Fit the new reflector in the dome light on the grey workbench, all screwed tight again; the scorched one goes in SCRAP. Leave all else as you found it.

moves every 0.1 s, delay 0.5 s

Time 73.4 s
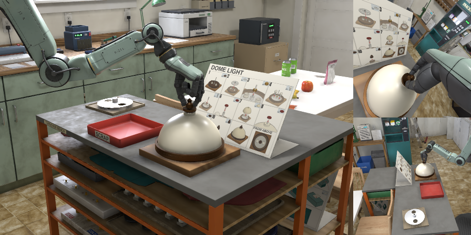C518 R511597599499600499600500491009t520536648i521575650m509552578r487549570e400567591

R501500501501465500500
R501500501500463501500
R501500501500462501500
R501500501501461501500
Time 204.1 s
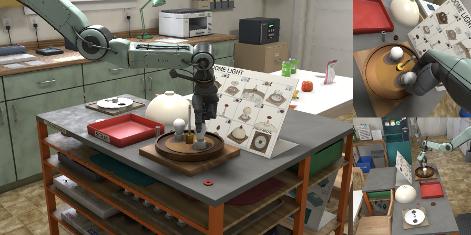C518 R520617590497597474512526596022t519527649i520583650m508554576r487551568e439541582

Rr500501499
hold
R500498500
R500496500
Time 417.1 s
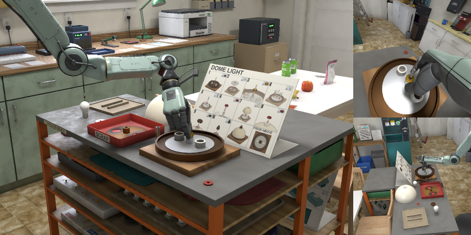C518 R510625599533594501502500400023t519527649i520585650m508553590r487549579e405564602

R502500498501473499500
R502500498500474499500
R502500499501475499500
R502500499501476499500
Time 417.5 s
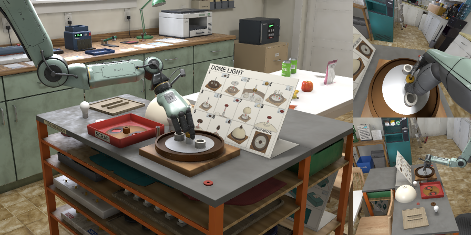C518 R510625599529594516547500412023t519527649i520585650m508553590r487549579e392570594

R502500499501476499500
R502500499501477500500
R502500499501477500500
R502500499501476500500
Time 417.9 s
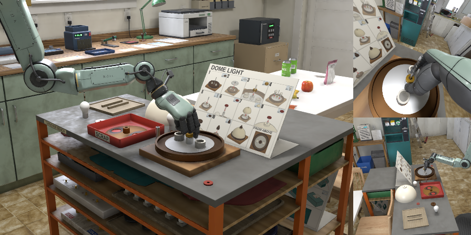C518 R511625599521594526579500438023t519527649i520585650m508553590r487549579e387572590

R502500499500476500500
R503500500500475500500
R503500500501473500500
R503500500501471501500
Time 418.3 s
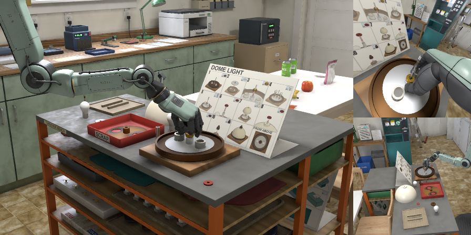C518 R511625598511594532594500466023t519527649i520585650m508553590r487549579e389571587

R502500500501471501500
R502499501501471500500
R502499502500470500500
R502499501500471501500t500504500i500495500
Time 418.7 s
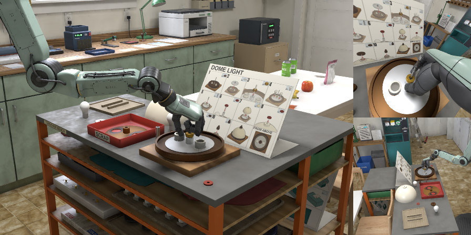C518 R511625599497594533600499510023t519527649i520585650m508553590r487549579e398568583

R502499501500475501500t500507500i501492500
R502500501500478501500t500510500
R500499501500485501500t500505500i501493500
R500498500500494500500t500501499i500497499
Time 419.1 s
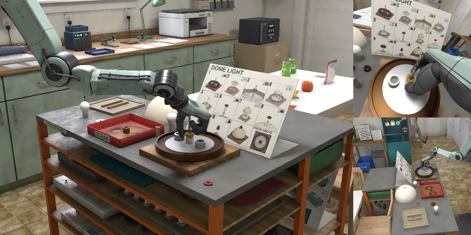C518 R511625599484594530588499548023t519527649i520585650m508553590r487549579e415560578

Rt500506498i501492498m500500498r500500499
Rt501512497i502488496m500499496r500500496
R500500500500506500500t501514497i502486496
R500500499500515500500t501512497i502488497m500500496r500500496
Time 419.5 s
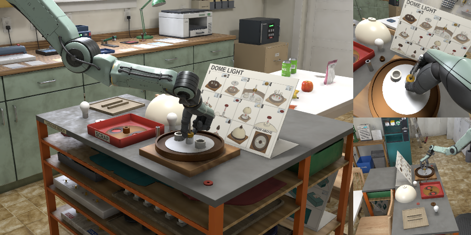C518 R512625599473594522563500577014t520533649i521578651m508553590r487549579e430548575

R499499498500520500500t501510498i501491498m500500496r500500497
R498499499500524500500t501512497i501489497m500500496r500500497
R498500499500528500500t502513497i502487496m500500496r500501497
R498500499500529500500t502514497i502486496m500500496r500501497
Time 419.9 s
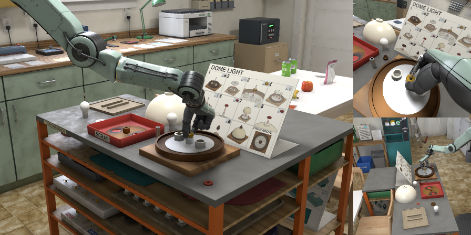C518 R512625599474594522563500577012t519533649i521576650m508553587r487549577e429549575

R498500499500529499500m500500496r500501497
R497500499500529499500m500500496r500501497
R497500499500528500500m500501497r500501497
R498500500500527500500
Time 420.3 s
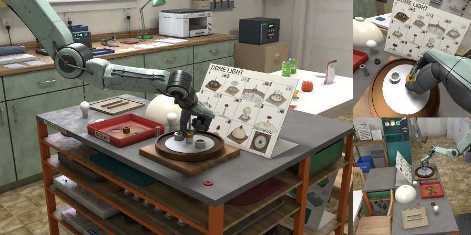C518 R512625599483594530588501547012t519533649i521576650m508552582r487549572e413561578

R498500500500526500500
R498500500500525500500
R498500500500524500500
R498500501499524500500
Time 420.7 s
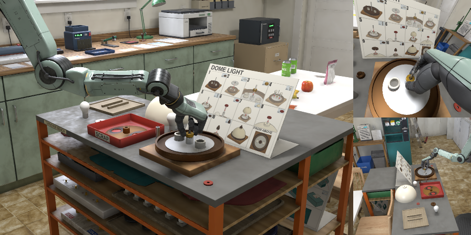C518 R511625598498594534600500504012t519534649i521576650m508553577r487550569e397569583

R498500501499524500500
R498500501500524500500
R498500501500524500500
R498500501500525500500
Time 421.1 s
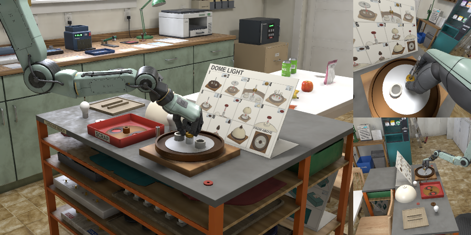C518 R511625598510594533595500470012t519534649i521576650m508554576r487551568e388571587

R498500501500526500500t503514497r500501500
R498500502500527501500
R499500502500529501500
R499500502499530500500
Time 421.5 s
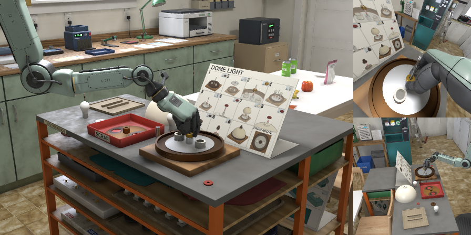C518 R511625599523594526575500434012t519534649i521576650m508554576r487551568e387572590

R499500503499529501500
R499500503500529501500
R500500502500530501500
R500500502500530501500
